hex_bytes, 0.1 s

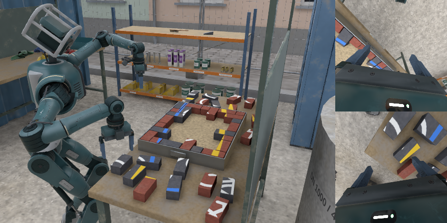R -210 648 1033, -1 100 0, 87 1 50, 110. L -168 557 1635, 0 100 0, -25 0 97, 110. Base. Camera 811, 0 41 91, 100 0 0

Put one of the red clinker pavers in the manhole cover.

8008008008008008000008008008008008008000009427438B7
